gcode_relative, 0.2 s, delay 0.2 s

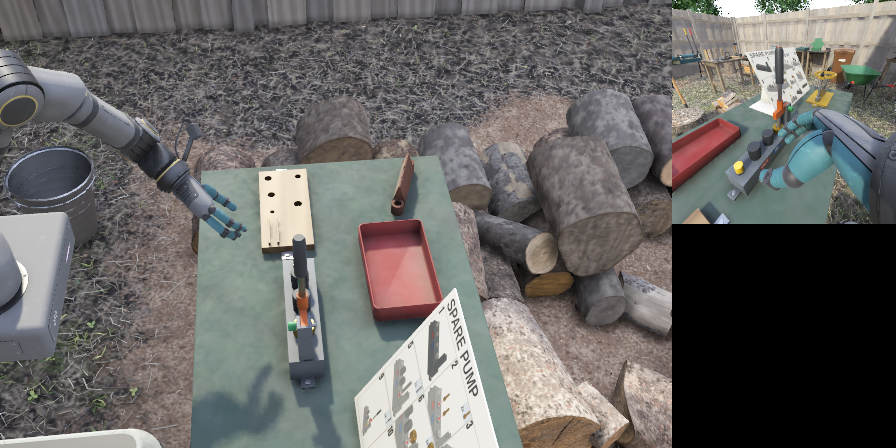R 486 99 189, 68 13 -72, 18 -98 0, 50, tips 13 8 104, 20 70 105, 5 71 105. Base. Camera 568 -1003 1194, 6 73 -68, 100 -10 -1

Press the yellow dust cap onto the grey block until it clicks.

G91 G1 X0.0 Y0.0 Z0.0 A0.0 B0.0 C0.0 S49.9
